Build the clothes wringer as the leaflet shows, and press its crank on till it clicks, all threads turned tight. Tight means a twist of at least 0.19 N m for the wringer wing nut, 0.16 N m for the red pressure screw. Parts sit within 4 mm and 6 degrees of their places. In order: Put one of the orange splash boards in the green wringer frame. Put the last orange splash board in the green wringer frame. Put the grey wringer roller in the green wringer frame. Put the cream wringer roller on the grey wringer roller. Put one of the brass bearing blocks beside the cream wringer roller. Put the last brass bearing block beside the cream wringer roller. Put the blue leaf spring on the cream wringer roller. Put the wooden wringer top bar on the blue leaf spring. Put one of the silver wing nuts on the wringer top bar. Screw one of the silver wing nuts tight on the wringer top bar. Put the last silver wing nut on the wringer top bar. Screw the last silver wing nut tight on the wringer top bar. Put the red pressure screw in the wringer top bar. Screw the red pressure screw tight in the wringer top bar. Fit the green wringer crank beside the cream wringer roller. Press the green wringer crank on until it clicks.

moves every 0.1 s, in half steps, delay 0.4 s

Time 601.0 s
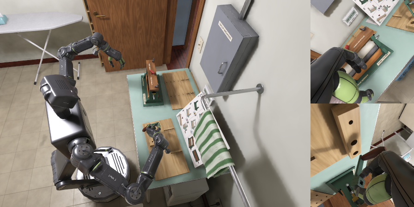C555 R513774399527525593422562506007t515532624i515562625m507545563r490543556l478542551e483744286 L442727489500600500402500519044t515483624i524423626m506423625r490460566l479461560e354715504

R501496594511454453500
R501500594511454453500
R499514589510456456500
R499530580508460460500
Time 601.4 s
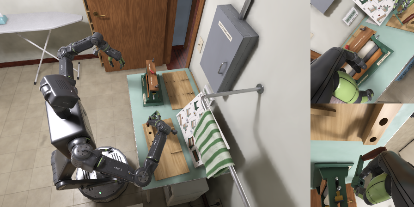C555 R512772419498513599449585488007t515532624i515562625m507545563r490543556l478542551e491746306 L443727489500600500402500519044t515483624i524423626m506423625r490460566l479461560e354715504

R499542563507470468500
R499548543505480478500
R500534520503490488500
hold
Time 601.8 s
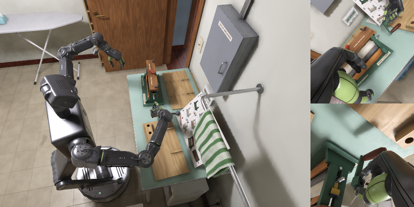C555 R512773439468510594484597484007t515532624i515562625m507545563r490543556l478542551e494747329 L442727489500600500402500519044t515483624i524423626m506423625r490460566l479461560e354715504

hold
hold
hold
hold
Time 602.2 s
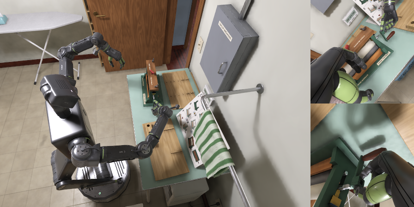C555 R511781447457513590500599486007t515532624i515562626m507545563r490543556l478542551e492749342 L442727489500600500402500519044t515483624i524423626m506423625r490460566l479461560e354715504

R498500495
hold
hold
hold
R496496500500500489500
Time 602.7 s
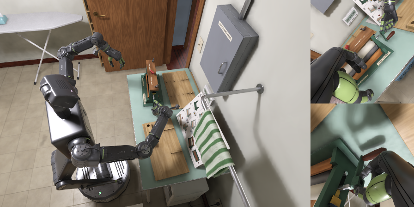C555 R511781447458513590500599486007t515532624i515562626m507545563r490543556l478542551e492749342 L442727489500600500402500519044t515483624i524423626m506423625r490460566l479461560e354715504

R494494504502502479500
R493494510504502476500
R495496513502502479500
R496496509501502487500
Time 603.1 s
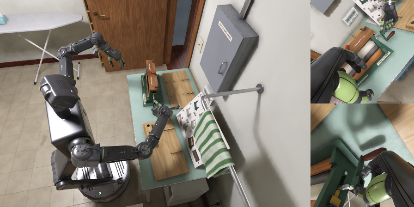C555 R511781447458513590501599486007t515532624i515562626m507545563r490543556l478542551e492749342 L442727489500600500402500519044t515483624i524423626m506423625r490460566l479461560e354715504

hold
hold
hold
R499502502501498498500
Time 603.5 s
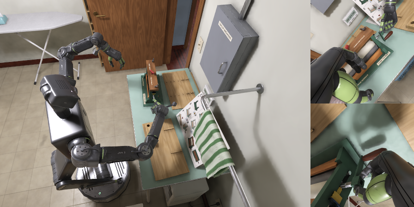C555 R510780449462518591516598488007t515532624i515562626m507545563r490543556l478542551e492747340 L442727489500600500402500519044t515483624i524423626m506423625r490460566l479461560e354715504

R499504508
R498502510
R497500507
R499500508
R498500510
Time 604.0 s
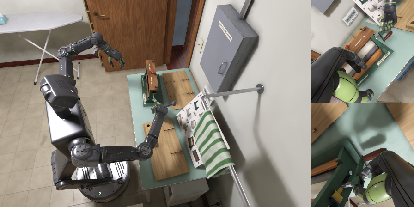C555 R510780450462518590518598488007t516532624i515562626m507545563r490543556l478542551e492747340 L442727489500600500402500519044t515483624i524423626m506423625r490460566l479461560e354715504

R496500514
R496500514
R499500508
hold
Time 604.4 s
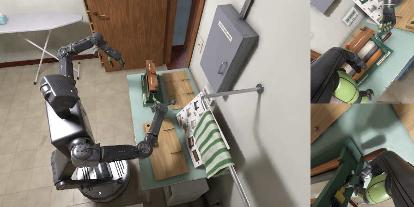C555 R510780452461518590518598488007t516532624i515562625m507545563r490543556l478542551e492747342 L442727489500600500402500519044t515483624i524423626m506423625r490460566l479461560e354715504

hold
hold
R497500507
R497500516
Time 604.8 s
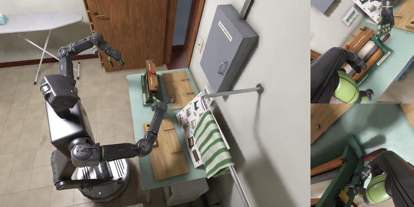C555 R510780455461518590518598488007t516532624i515562625m507545563r490543556l478542551e491747345 L442727489500600500402500519044t515483624i524423626m506423625r490460566l479461560e354715504

R496500524
R494500530
R492500534t504534485
R494500541503500499500
hold
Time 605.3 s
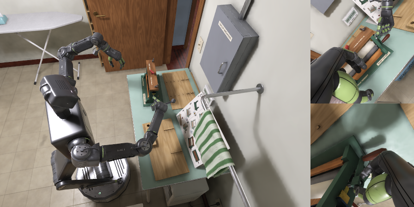C555 R510780455461519590518598487007t516532624i515562625m507545563r490543556l478542551e491747346 L443727489500600500402500519044t515483624i524423626m506423625r490460566l479461560e354715504

hold
hold
R495502528
R496502516
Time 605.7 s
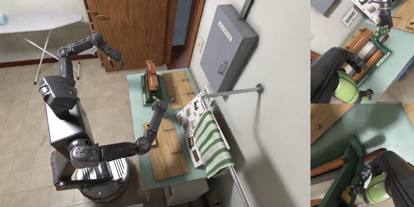C555 R510780456461520590518597486007t515531624i515562625m507545563r490543556l478542551e490746349 L442727487500600500402500519044t515483624i524423626m506423625r490460566l479461560e354715504

R497502503
R496502494504500502500
R495502496502500512500
R495502496500500522500
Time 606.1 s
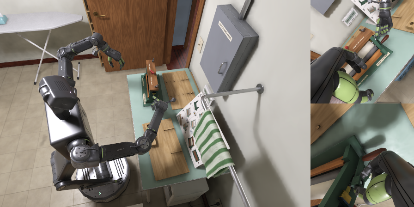C555 R510780456461520590518597486007t515532624i515562625m507545563r490543556l478542551e491746349 L442727488500600500402500519044t515483624i524423626m506423625r490460566l479461560e354715504

R496502498498500525500
R497502497498498525500
R497502497499498517500
hold
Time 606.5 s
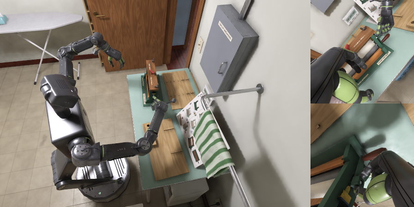C555 R510780456461517590515598487007t515532624i515562625m507545563r490543556l478542551e491747347 L442727490500600500402500518044t515483624i524423626m506423625r490460566l479461560e353715504

hold
hold
R497502497
R498502499t503526490i505474489
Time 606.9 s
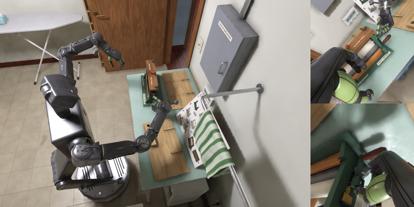C555 R510780456458512590498599486007t515532624i515562625m507545563r490543556l478542551e490748351 L442727489500600500402500519044t515483624i524423626m506423625r490460566l479461560e353715504

Rt501509497i502491497
R498502499t500499500i500501500
Rt500497500i500503500
Rt500496500i499505500
Rt501490500i500511500m500498503r500498504l501498504
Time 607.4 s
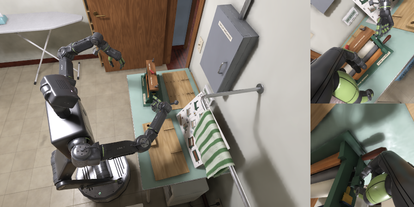C555 R510780456458511590498599487007t515531624i515562625m507545563r490543556l478542551e490748351 L442727489500600500402500519044t515483624i524423626m506423625r490460566l479461560e354715504

Rt501492500i500511500m500498507r500499504l500499503
Rt500496500i500505500m500498507r500498507l501498505
Ri500499500m499500506l500500503
R499500497m499501505r500500504l500500503
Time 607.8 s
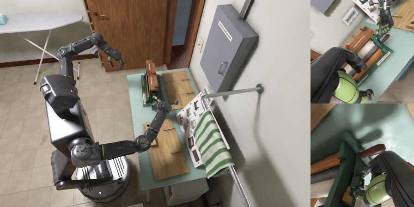C555 R510781456458511590498599486014t514527624i515566625m507545563r490543556l478542551e489748352 L442727489500600500402500519044t515483624i524423626m506423625r490460566l479461560e354715504

Rr500500502l500500502
Rr500500502
Rl501500501
R499500497501502498500r500500501l501500501
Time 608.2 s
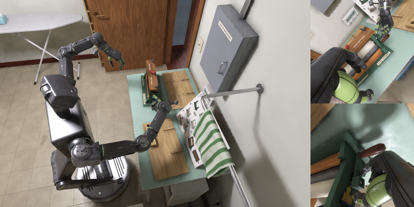C555 R510781456458511590498599486022t515521624i515573625m506543571r490540563l478540556e489748352 L442727489500600500402500519044t515483624i524423626m506423625r490460566l479461560e354715504

R499500497500502489500
R499500497500500480500l500499501
R500498496502500475500
R500498496501500477500
R499500497502500486500
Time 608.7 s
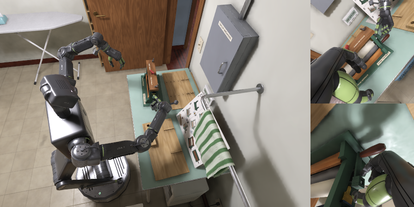C555 R510780456459512590499599486022t515521624i515573625m506543574r490540566l479540559e490748351 L442727489500600500402500519044t515483624i524423626m506423625r490460566l479461560e354715504

hold
R499502497
Rt501505500i500495500
hold
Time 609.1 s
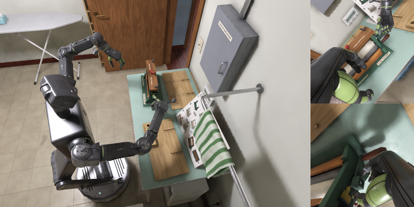C555 R510780456461518590516598487022t515521624i515573625m506543574r490540566l479539559e491747347 L442727489500600500402500519044t515483624i524423626m506423625r490460566l479461560e354715504

Rt500504500i500495500
Rt500504500i500495500
Ri500495500
Rt500504500i500495500
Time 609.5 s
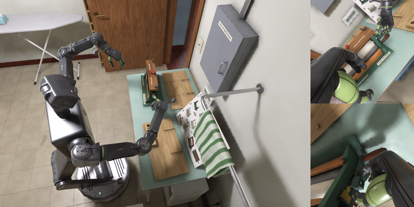C555 R510780456461518590516598487019t515524624i515571626m506543574r490540566l479539559e491747347 L442727489500600500402500519044t515483624i524423626m506423625r490460566l479461560e354715504

Rt500504500i500494500
Ri500494500
Rt500506499i501492498
Rt501519494i503480492m500500497r500500498l500501498
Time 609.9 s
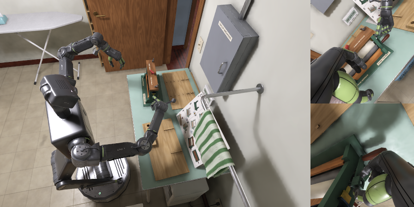C555 R510780456461518590516598487011t515528624i516565626m506543574r490540566l479539559e491747347 L442727489500600500402500519044t515483624i524423626m506423625r490460566l479461560e354715504

Rt503531487i506469485r500500497l501500497
Rm500500497l501501497
Rt502521492i504478491m500500497r500500497l501501497
Rt502514495i503485494m500500497r500500497
Rm500500497r500500497l500500498
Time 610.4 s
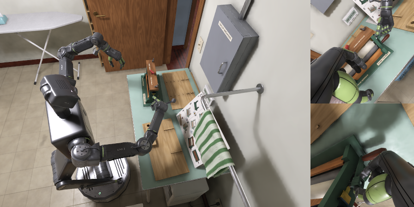C555 R510780456461518590516598487007t515531624i515562626m506544573r490540565l478539558e491747347 L442727489500600500402500519044t515483624i524423626m506423625r490460566l479461560e354715504

Rt501514496m500500497r500500497l500500498
Ri502484495m500500497l500500498
Rm500500497r500501497l500501498
R501500498499500508500
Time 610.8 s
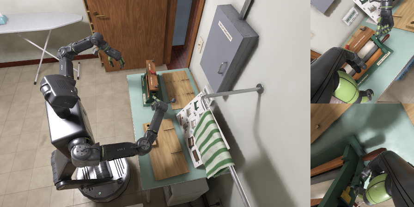C555 R510780456461518590516598487007t515531624i516562625m506544569r490540561l479540555e491747347 L442727489500600500402500519044t515483624i524423626m506423625r490460566l479461560e354715504

R501502498498500519500m500501497l500501499
R499502497499500523500r499501499l500501499
R499502497499500523500
R498502499497500523500
R498502499497500523500t503515496r500502499
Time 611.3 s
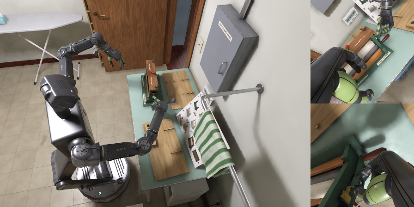C555 R510780456461518590514598487008t515531624i515562625m506544565r491541557l479541552e491747348 L442727489500600500402500519044t515483624i524423626m506423625r490460566l479461560e354715504

R498502499499500523500
R499502497500500522500t504517495i503483494
R499502497499500513500
Rt504518494i503482493
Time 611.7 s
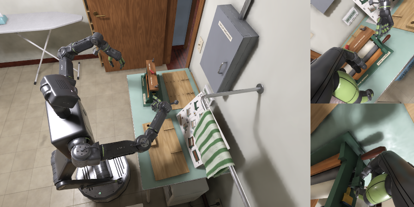C555 R510781456458512590497599485008t514530624i515562625m506545563r490542556l478542551e489747352 L442727489500600500402500519044t515483624i524423626m506423625r490460566l479461560e354715504

Rt504520493i503480492
hold
Rt503517494i502484494
Rt501506499i501494499
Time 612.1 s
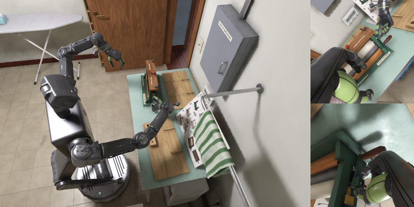C555 R510781456457507590483597484008t514530624i516562625m506545563r490543556l478542551e488747356 L442727489500600500402500519044t515483624i524423626m506423625r490460566l479461560e354715504

R499500497t500499500i500501500
Rt500497500i500503500
Rt500495500i500505500
Rt501491500i500509500m500499505r500498504l501498502
Rt501494500m500499504r500499503l500499503
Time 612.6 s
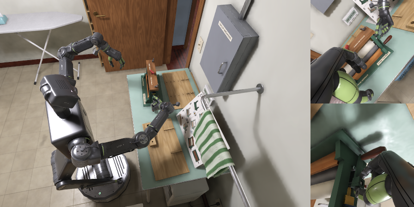C555 R510781456457507590483597484009t514530624i515562626m506545563r490543556l478542551e488747357 L442727489500600500402500519044t515483624i524423626m506423625r490460566l479461560e354715504

Ri500504500m500500506r500498506l500498506
Rm500500506
Rm500500506r500500504l500500502
Rm500500502r500500502l501500502
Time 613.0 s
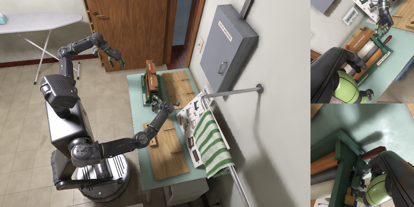C555 R510780456457507590483597484017t514524624i515568626m506544564r490543557l478541551e488747357 L442727489500600500402500519044t515483624i524423626m506423625r490460566l479461560e354715504

Rm500500502r500500502
Rm500500502r500500502l501499502
Rr500500502
Rr500499501l500500501
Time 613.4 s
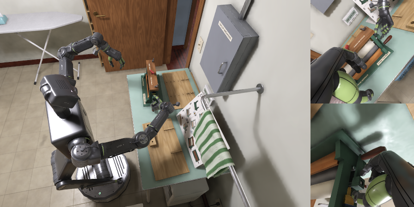C555 R510780456457507590483597484022t515521624i515572626m506544572r490541563l478539557e488747357 L442727489500600500402500519044t515483624i524423626m506423625r490460566l479461560e354715504

R498500495r500499501
R499500476
R504502456
R505502443
R503496447
R501470468
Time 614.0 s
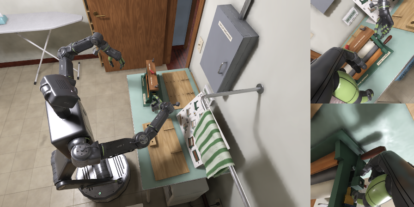C555 R510780456457507590483597484022t515521624i515572626m506544574r490540566l479539559e488747356 L442727489500600500402500519044t515483624i524423626m506423625r490460566l479461560e354715504

R498440488t500494500i499506500
R496410498t500482500i499518500
R494398493t500482500i500518500
R479402478
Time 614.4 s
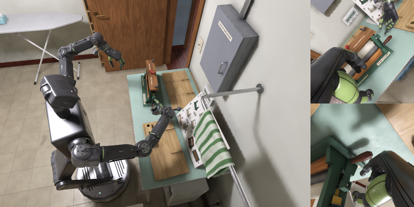C555 R511780446457507590483597484022t515521624i515572626m506544574r490540566l479539560e491749345 L442727489500600500402500519044t515483624i524423626m506423625r490460566l479461560e354715504

R464418461
R458440452
R460460457
R476482475
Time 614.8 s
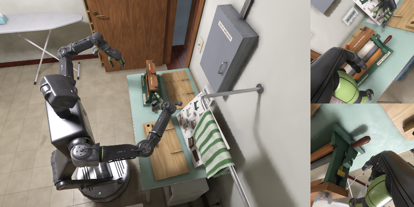C555 R510760444457507590483597484047t515505624i515590626m506544574r490540566l479539560e494742342 L442727489500600500402500519044t515483624i524423626m506423625r490460566l479461560e354715504

hold
hold
R498502499
hold
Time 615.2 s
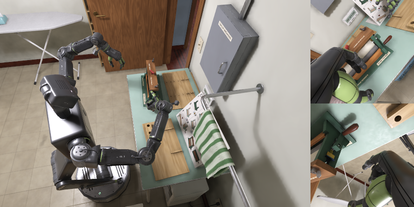C555 R502748435457507590483597484051t515502624i515591626m506544574r490540566l479539560e496738330 L442727489500600500402500519044t515483624i524423626m506423625r490460566l479461560e354715504

hold
hold
hold
hold
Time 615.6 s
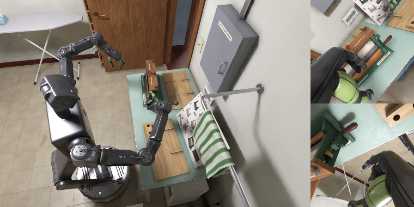C555 R502748435457507590483597484051t515502624i515591626m506544574r490540566l479539560e496738329 L443727489500600500402500519044t515483624i524423626m506423625r490460566l479461560e354715504

hold
hold
hold
hold
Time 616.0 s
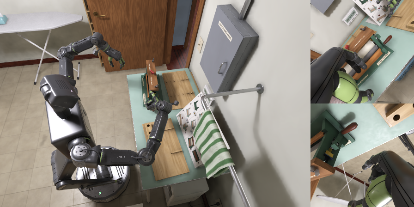C555 R502748435457507590483597484051t515502624i515591626m506544574r490540566l479539560e496738329 L442727489500600500402500519044t515483624i524423626m506423625r490460566l479461560e354715504

hold
